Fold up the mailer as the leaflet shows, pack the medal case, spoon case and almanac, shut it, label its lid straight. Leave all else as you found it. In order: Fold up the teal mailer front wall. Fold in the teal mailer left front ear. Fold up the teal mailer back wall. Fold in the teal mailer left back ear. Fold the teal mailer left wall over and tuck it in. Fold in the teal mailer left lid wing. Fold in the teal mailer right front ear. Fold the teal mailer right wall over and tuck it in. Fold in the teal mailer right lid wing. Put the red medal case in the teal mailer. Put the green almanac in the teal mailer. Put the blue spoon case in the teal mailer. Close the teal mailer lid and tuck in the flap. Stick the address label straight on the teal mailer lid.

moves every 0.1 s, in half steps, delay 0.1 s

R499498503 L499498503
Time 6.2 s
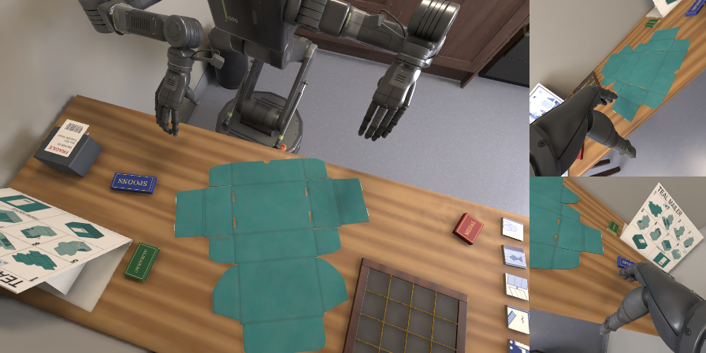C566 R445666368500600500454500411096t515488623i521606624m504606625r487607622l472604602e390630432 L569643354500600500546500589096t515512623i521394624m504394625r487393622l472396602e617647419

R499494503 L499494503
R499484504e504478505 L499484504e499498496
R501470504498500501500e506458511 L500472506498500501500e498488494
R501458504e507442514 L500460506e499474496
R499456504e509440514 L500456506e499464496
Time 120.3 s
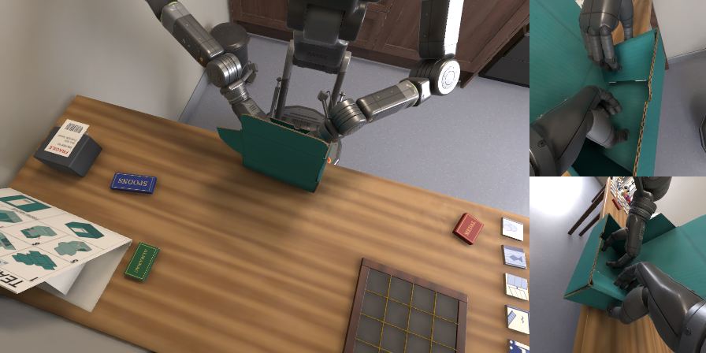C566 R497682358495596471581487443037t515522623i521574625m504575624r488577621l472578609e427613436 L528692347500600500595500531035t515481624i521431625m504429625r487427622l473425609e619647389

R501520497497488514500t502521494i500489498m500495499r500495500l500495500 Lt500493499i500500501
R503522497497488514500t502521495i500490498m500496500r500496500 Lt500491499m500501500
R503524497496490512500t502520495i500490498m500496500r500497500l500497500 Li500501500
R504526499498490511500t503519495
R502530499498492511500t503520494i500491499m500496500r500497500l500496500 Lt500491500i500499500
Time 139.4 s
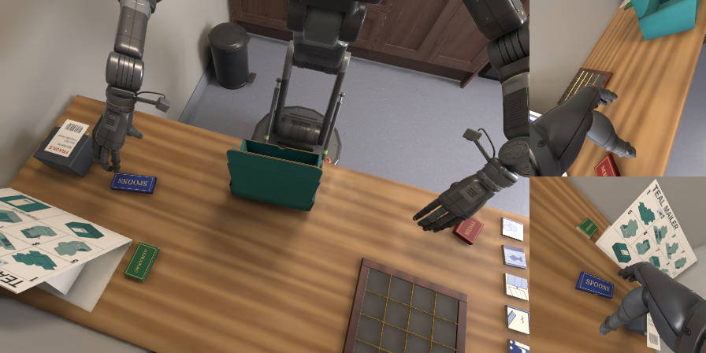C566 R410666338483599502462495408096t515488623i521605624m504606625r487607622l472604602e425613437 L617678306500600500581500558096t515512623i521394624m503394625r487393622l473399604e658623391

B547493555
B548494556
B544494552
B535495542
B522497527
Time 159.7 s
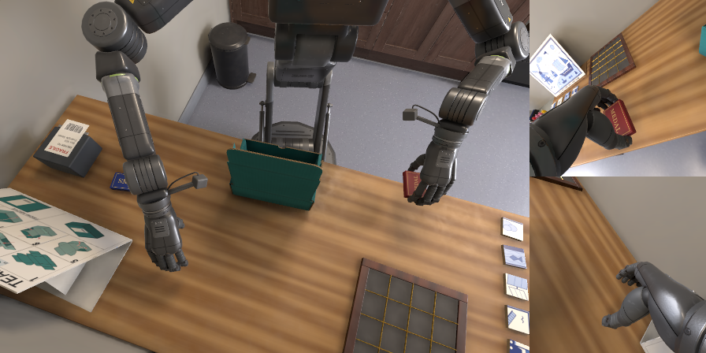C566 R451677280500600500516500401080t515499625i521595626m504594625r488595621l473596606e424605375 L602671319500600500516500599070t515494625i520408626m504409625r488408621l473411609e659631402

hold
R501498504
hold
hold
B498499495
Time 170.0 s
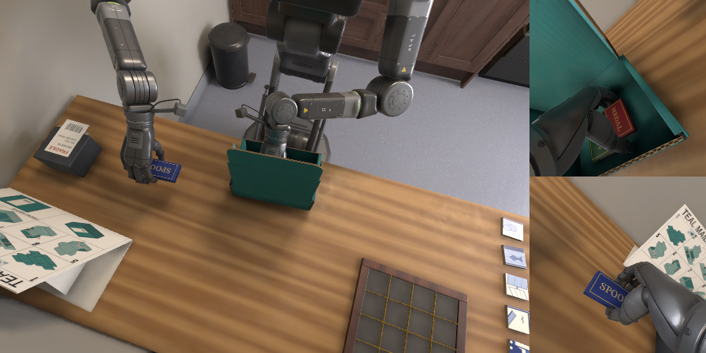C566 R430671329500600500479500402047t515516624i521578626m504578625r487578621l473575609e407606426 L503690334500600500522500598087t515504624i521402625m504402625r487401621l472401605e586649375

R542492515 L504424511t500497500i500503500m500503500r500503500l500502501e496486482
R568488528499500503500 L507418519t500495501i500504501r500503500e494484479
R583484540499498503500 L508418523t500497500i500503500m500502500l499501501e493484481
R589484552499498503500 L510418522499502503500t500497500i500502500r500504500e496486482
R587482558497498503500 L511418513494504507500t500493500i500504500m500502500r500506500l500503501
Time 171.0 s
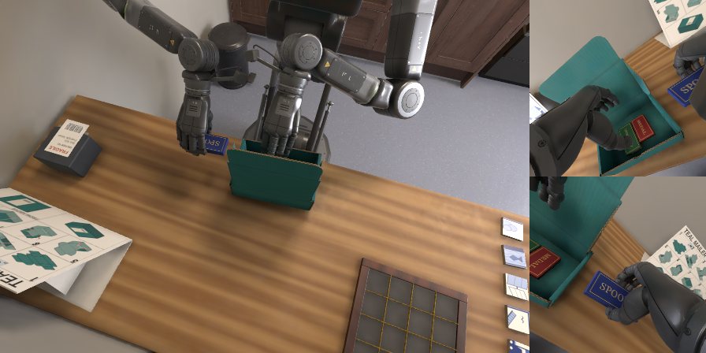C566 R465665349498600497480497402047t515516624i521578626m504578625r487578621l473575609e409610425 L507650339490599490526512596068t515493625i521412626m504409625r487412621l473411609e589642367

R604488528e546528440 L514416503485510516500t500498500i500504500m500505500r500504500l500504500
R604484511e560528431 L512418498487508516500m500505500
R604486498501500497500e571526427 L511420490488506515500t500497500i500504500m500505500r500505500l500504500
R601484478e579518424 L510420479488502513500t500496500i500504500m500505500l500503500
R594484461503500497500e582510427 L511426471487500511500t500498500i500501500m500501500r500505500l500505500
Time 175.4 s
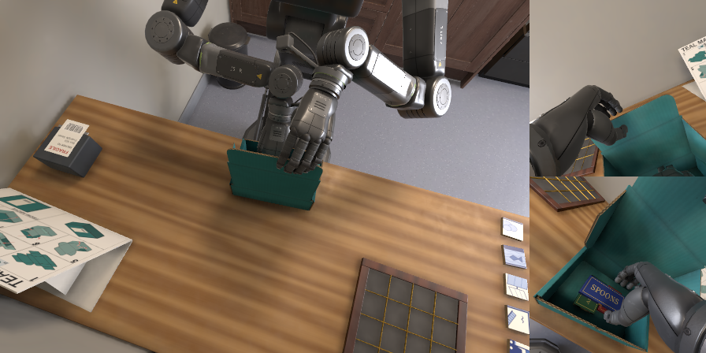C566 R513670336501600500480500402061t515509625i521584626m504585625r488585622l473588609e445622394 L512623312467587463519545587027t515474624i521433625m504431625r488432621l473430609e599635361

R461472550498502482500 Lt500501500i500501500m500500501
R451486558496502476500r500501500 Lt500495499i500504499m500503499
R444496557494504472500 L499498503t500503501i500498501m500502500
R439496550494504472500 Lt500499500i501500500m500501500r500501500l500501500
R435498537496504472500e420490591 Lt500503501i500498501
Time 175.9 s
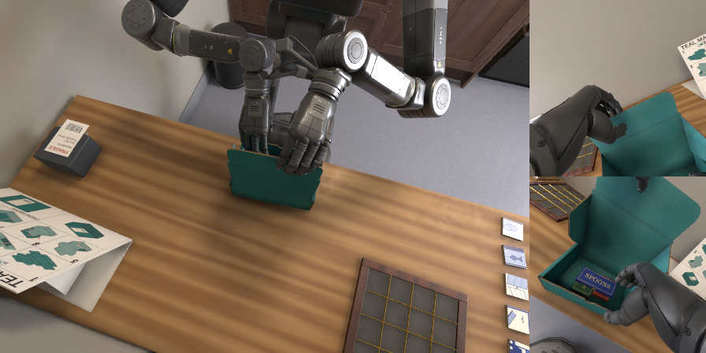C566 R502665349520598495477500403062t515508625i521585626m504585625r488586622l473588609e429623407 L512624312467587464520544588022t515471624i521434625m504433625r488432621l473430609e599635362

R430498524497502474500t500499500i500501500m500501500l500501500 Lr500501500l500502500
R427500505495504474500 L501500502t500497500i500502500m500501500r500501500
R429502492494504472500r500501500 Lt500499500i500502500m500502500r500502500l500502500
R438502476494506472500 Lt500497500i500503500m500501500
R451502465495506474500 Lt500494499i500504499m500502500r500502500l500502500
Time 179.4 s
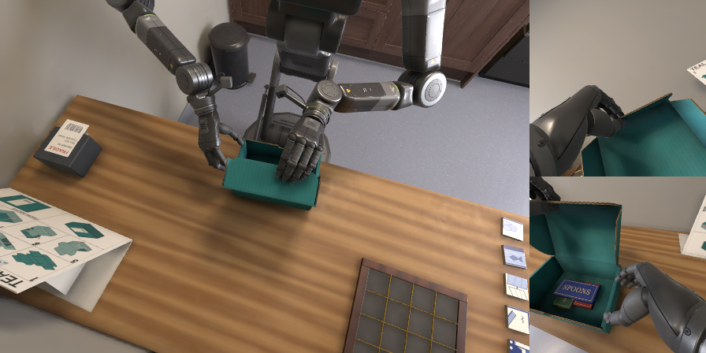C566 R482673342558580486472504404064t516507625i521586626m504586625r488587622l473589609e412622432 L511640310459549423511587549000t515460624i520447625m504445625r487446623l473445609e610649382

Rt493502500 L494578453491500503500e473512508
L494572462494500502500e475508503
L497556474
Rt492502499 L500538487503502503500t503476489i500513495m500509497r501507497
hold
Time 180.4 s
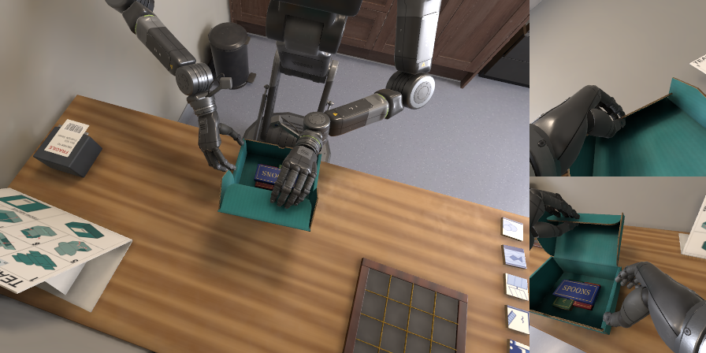C566 R482673342558580486471505404065t515506624i521586626m504586625r488587622l473589609e412622432 L510649302459544420510589544000t516460624i522446626m504444625r487444623l473445609e604652384

Rt492504500 L513440540534500494500t504476488r501506497e524476472
L510440534538500493500t502487495i499506497m500504498r500503499
L509446531536502493500t499500500i500499500m500499500r500499500
L507452525532502495500t499500500i500498500m500498500r500498501l500499500
L508458521530500495500t500501500i500498501m500497501r500497500l500498500
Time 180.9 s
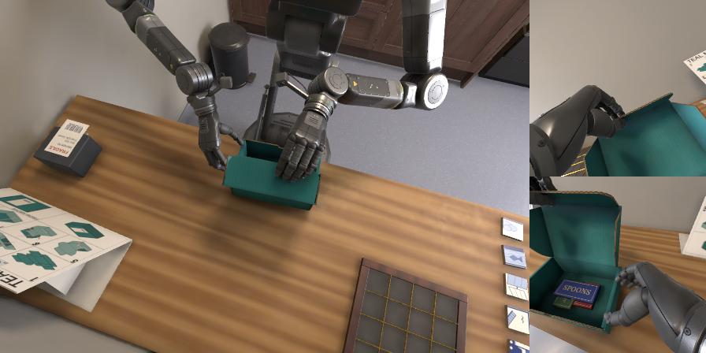C566 R482673342558580487472505404064t515507625i521586626m504586625r488587622l473589609e412622432 L512635313461566436515573567001t516461624i522446625m504444625r488444622l473445609e608647377

R505518502 L507454525528500494500m500499500r500499500
L509446537530500493500t500501500i500499500m500498500r500498500l500498500e476470458
L507446525529502487500t500505500i500495499m500495500r500494500l500494500
Rt492504499 L497458492523504477500t499511500i500489500m500489500r500489500l499490500
L489468464519506472500t499505500i500495500m500496500r500497499l499495500
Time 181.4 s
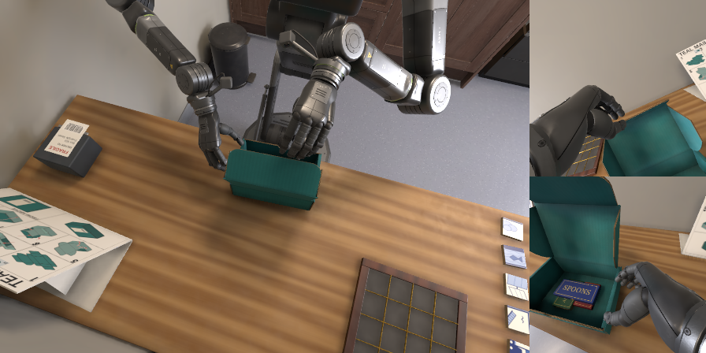C566 R482673342558580487472505404064t515507625i521586626m504586625r488587622l473589609e412621432 L514623320468583455521552583009t516465624i522441625m504439625r488439622l473439609e603640367

L487472452517508470500t499507500i499494500m500494500r500495499l499493500
L490476455512506474500t500504500m500497500r500498500
L494482466508504480500t500509500i500492500m500492500r500492500l500491500
L497490480505502490500t500512500i500488500m500488500r500489500l500488500
Rt493505500i500501500 L499494492t500515500i500486500m500486500r500488500l500486500
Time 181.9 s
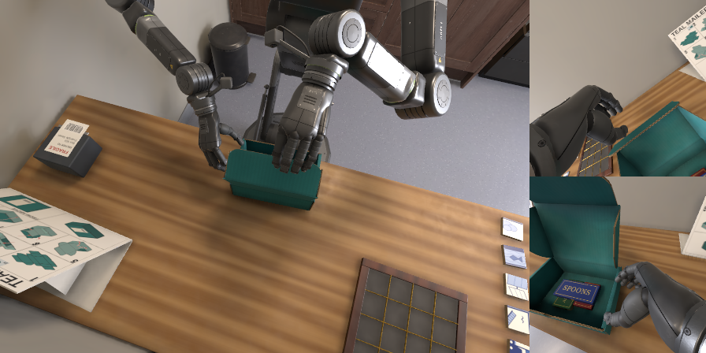C566 R482673342558580486471505404065t515506624i521586626m504586625r488587622l473589609e412622432 L511618310486593466535536586032t515476624i521430626m504429625r488429622l472427609e593627355

L501498497500500500500m500491500r500490500
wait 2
Rt493505500
Ri499501499
L504500499
L507500495
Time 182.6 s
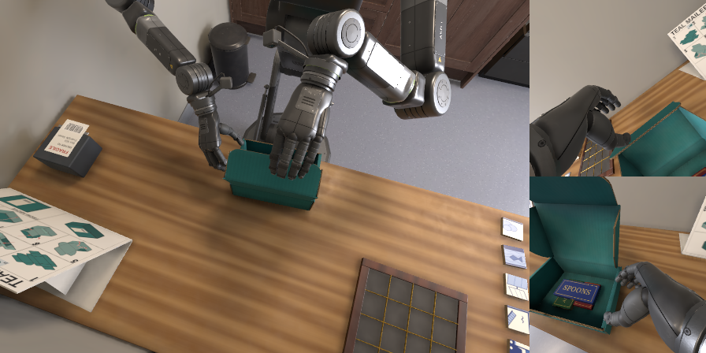C566 R482673342558580487472505404065t515507624i521586625m504586625r488587622l473589609e412622432 L511618310486593467535536586056t515489624i521418626m504417625r487417622l472415609e592626354

Ri501500501
L504500499
hold
Rt493506500
hold
L500508487504500499500
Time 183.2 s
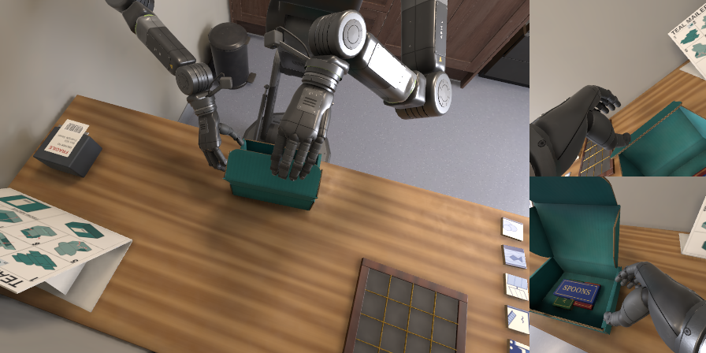C566 R482673342558580487472505404065t515507624i521587626m504586625r488587622l473589609e412622432 L512618309486593467535536586056t515489624i521418626m504417625r487417622l472415609e592626354

L497518469508500497500
L496528459511500496500
L496538459513500495500
L500538483509500497500
L505532515506500498500
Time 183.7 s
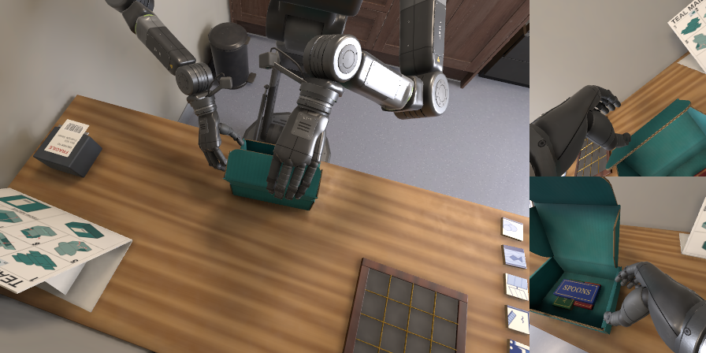C566 R482673342558580487472505404064t515507625i521586626m504586625r488587622l473589609e412621432 L510625302490596475536527589056t515489624i521418626m504417625r487417622l472415609e590625354

L511526541
Ri499500499 L514520550498500501500e523520515
L515518554496498501500e525520516
Rt493506499 L514518555494500502500
L514518555494500502500
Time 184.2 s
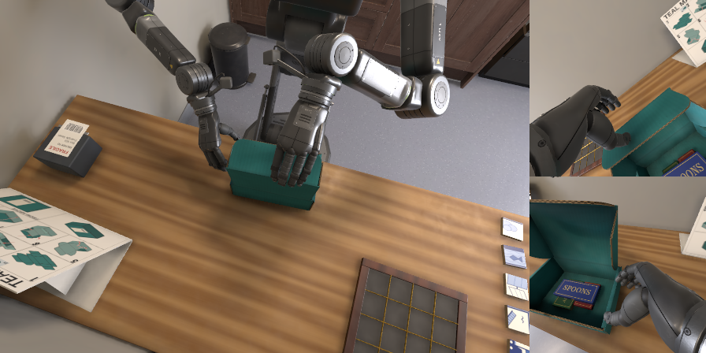C566 R482673342558580487472505404064t515507625i520586625m504586625r488587622l473589609e412622432 L513630313489596474536528589055t515488624i521418626m504417625r487417622l472415609e594630357

L514518555494500502500
Ri501500501 L513522553492500503500
L513528548492500503500
L512536545492500503500
L511540541491500503500t500499500i500501500m500501500r500501500l500502500
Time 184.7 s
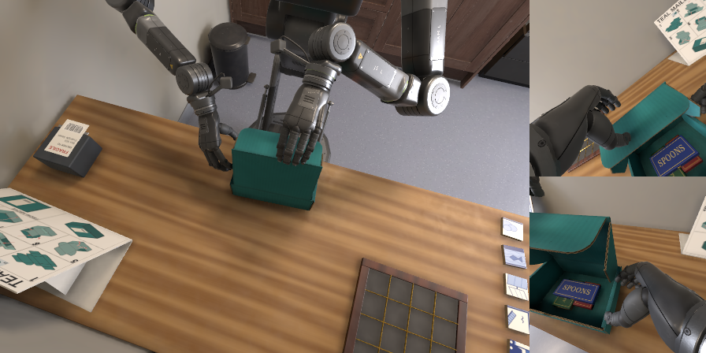C566 R482673342558580486471505404064t514508624i521586626m504586625r488587622l473589609e412622432 L516636327487594468535535587055t515488624i521418626m504417625r487417622l472415609e600637364

L511546536488500507500t500496500r500502500
Rt494505500 L512550534484500508500t500493500i500503500m500502500r500505500l500504500e542526544
Ri500501499 L511550530476500509500t501493500i500504500r500504500e546524549
L509548524470500511500t500494500i500504500m500503500r500505500l500504500e545524554
L509552524469500514500i500506500r500504500l500504500e545526560
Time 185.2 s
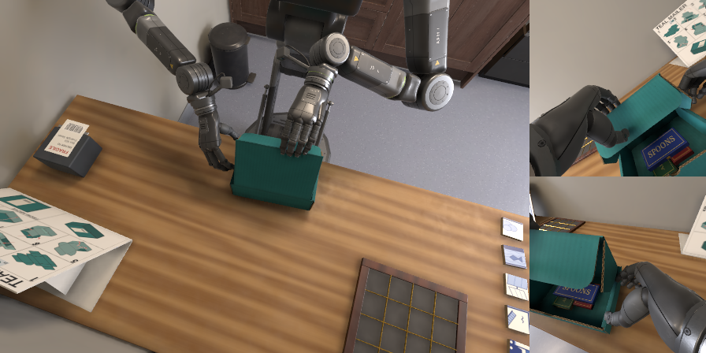C566 R482673342558580486471504404064t514508624i521586625m504586625r488587622l473589609e412622432 L518647336481586452532552580048t515480624i521416626m504418626r487421622l472420609e609644374

L510556526469500514500r500501500e541524560
Rt494505501i500500501 L508548523466500512500t501496499i500507499m500503499r500502500l500503500
L505544519470500511500i500507499m500503499l500503500
Ri500499500 L504544518472500510500t501496499
Rt494503500 L505544515476500509500m500502500r500502500
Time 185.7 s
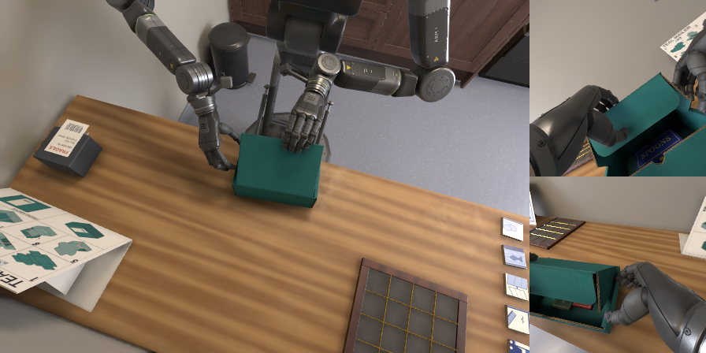C566 R482673342558580487472504404063t515509625i521587626m504586625r488587622l473589609e412622432 L519657342472567431524575562041t515478624i521421625m504423625r487424622l473425609e618650389

L505544513485502505500t500496500
Rt495502499 L504542511496500501500
L505536507509500497500i499505500m500502500r500502500l500501500
L503530503523500492500t500496499l500502500
L503518497520500491500t500495499i500505500m500502500
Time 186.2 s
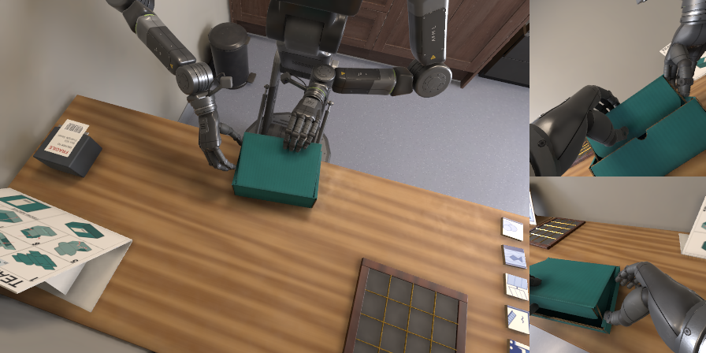C566 R482673342558580487472504404063t515508624i521586625m504586625r488587622l473589609e412622432 L520667347470562428523578558038t515477624i521424625m504424625r487427622l473426609e620652395

L502508495r500501500
Rt495501499 L504504499509500497500t500499500i500501500
L507506506517500494500t500501500i500499500m500499500r500499500l500499500e502496493
Rt495501500 L507506508520498491500t500502500i500499500m500498500r500498500l500498500e499496492
L506506511520498491500t500502500i500499500m500498500r500498500l500497500
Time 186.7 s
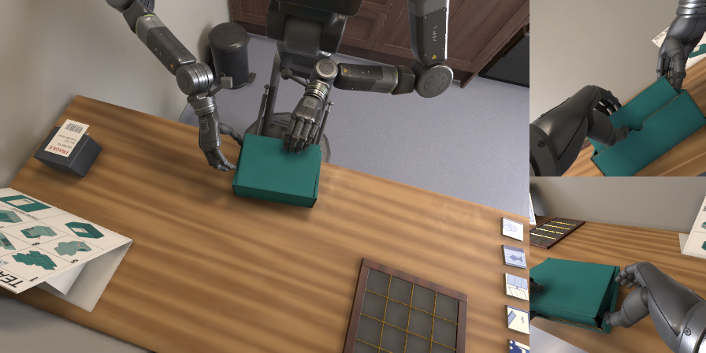C566 R482673342558580486472504404064t515508624i521586625m504586625r488587622l473589609e412622432 L521669348474573437528568568038t516477624i521423625m504424625r487427622l473427609e620652395

L505504509513500495500t500503500i500499500m500498500r500497500l500497500
Lt500504501i499497500m500497500r500496500l500496500
Lt500510501i499493500m500492500r500491500l500492500
Lt500510500i500493499m500492500
Li500497500m500496500
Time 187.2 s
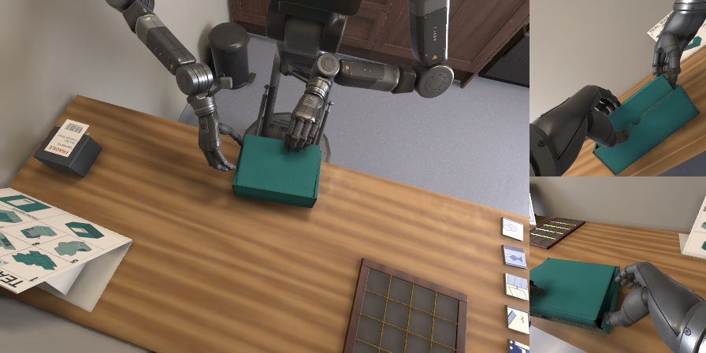C566 R482673342558580487472504404064t515507624i521586625m504586625r488587622l473589609e412622432 L522670350477579443530562573053t515485625i520416626m504416625r487419622l473419609e620651394

Li500502500m500502500l500496500
Li500503500
L501498496
Rt495502501
hold
hold
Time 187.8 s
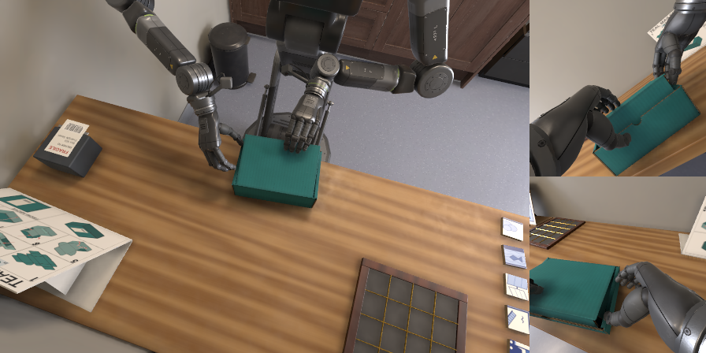C566 R482673342558580486472504404064t515507624i521586625m504586625r488587622l473589609e412622432 L522670350477579443529562573058t515489624i521417625m504417625r487416622l473414609e620651394

hold
hold
R498506505
R491492510t496501499 L500502500502500499500
R483476511 L501514502506498498500
R478460510t502498499 L500526506509496497500
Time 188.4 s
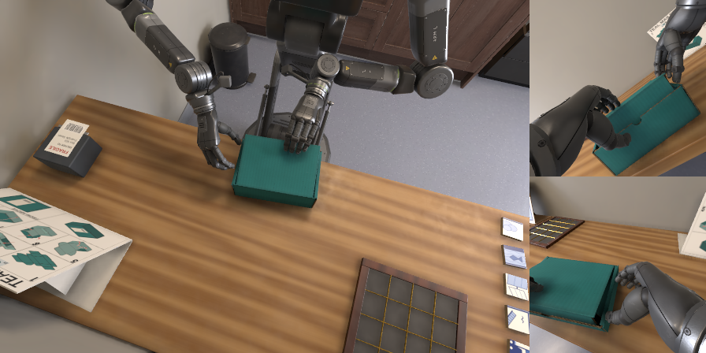C566 R481672343557581487471504404062t511509625i521586625m504586625r488587622l473589609e411621433 L522670350477579443530561573058t515490624i521417625m504417625r487416622l473414609e620651394

R480466509t503498500 L501536508511496496500
R487478505t503499500 L500536506511496496500
R494490502 L501528504509496497500
L501518502508498497500
hold
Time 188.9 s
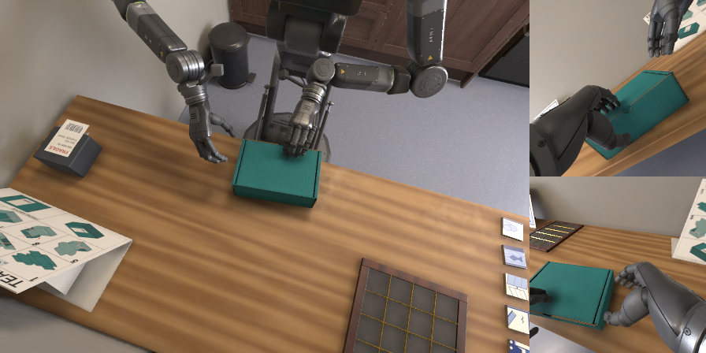C566 R477666345557581486471503404064t515507624i521586625m504586625r488587622l473589609e408617437 L522678352482584450529554579059t515490624i521416625m504415625r487416622l473414609e618653396

hold
Lm500503500
hold
R501500497 Lm500504500
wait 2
R501498497 Lm500505500
hold
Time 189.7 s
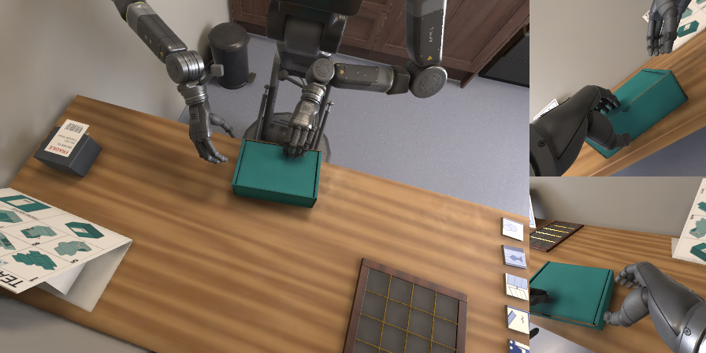C566 R477666345557581486471503404064t515508624i521586625m504586625r488587622l473589609e408617437 L522679352482585450529553580059t515490624i521416625m504415625r487416622l473414609e617653397

hold
Lm500506500
R492502501
R468512501497502499500
R432522501494504500500e488500543 Lm500506500
R392532508488506502500e485500565
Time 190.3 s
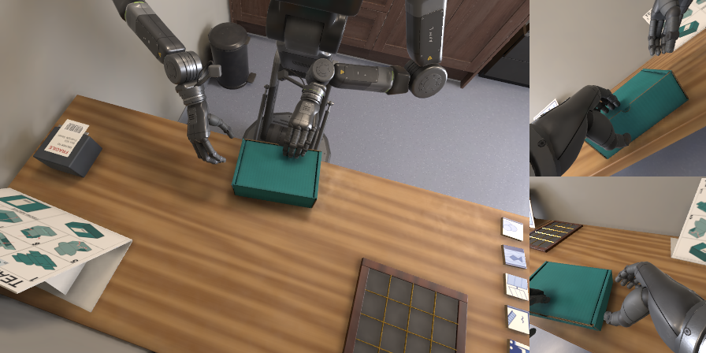C566 R475667344557581485471503404064t515508624i521586625m504586625r488587622l473589609e407616438 L522678352482585450529553580059t515490624i521416625m504415625r487416622l473414609e617653397

R355536517483508506500e483494583 Lm500507500
R320532527478510515500e482482592
R296522541475514524500e483470593
R288506554474514533500e485458588 L503504501
R292488561474514539500
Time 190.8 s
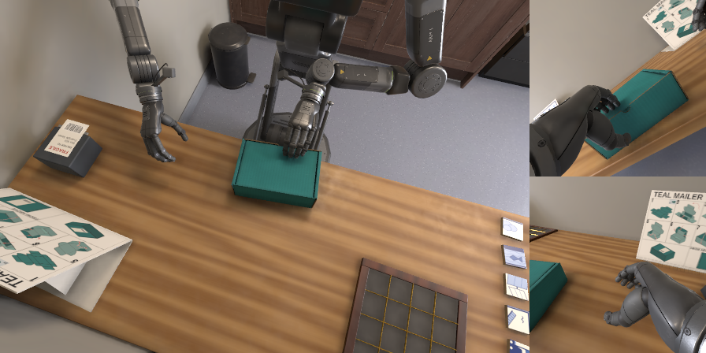C566 R434675349547582467464484408064t515508624i521586625m504586625r488587622l473589609e403613458 L522678352482585450529553579058t515490624i521416625m504416626r487416622l473414609e617654396

R311472560475512541500
R348466551480508539500e495458544 Lm500507499
R392468537486506531500e497468527
R439476520492504520500e498482513 Lm500508499
R479490506e499496504
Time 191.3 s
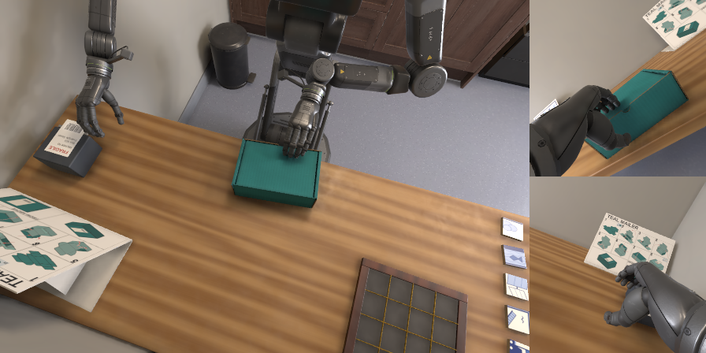C566 R389669363516584448466455417064t515508624i521586625m504586625r488587622l473589609e401601473 L522678352482585450529553580058t515490624i521416625m504416626r487416622l473414609e618653397

Lm501508499
hold
hold
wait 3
R504498499
Lm500508498
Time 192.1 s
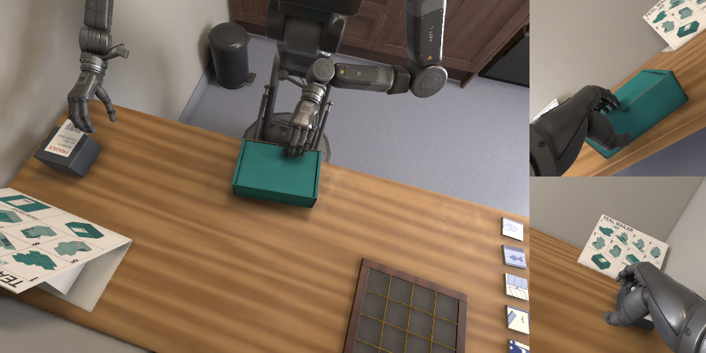C566 R386668364512584447467453418064t515508624i521586625m504586625r488587622l473589609e401600474 L522678352482585450529553579058t515490624i521416625m504416626r487416622l473414609e618653396

hold
hold
R501500502499502503500l500501500 L501494504t500498500i500501500m500503500r500503500l500503500
R497500503497502503500t500501500i500499500r500499500l500499500 L501484504t500494500i500503500m500502500r500506500l500507500
R494502507495502504500m500499500l499501499 L501472504t500492500i500504500e497498491
R490500508494502507500t500503500i500497500m500497500r500497500l500500499e501500504 L503462501i500504500r500504500e497496486
